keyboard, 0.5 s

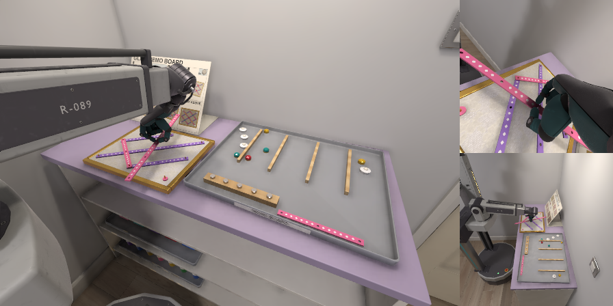R -245 382 594, 4 100 -6, -99 5 13, 0, tips 19 35 105, 19 59 104, 7 33 75, -8 30 68, -17 31 61. Base. Camera 458, -1 58 81, 100 1 0

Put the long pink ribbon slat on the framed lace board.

> a42 s12 k1 q20 j1
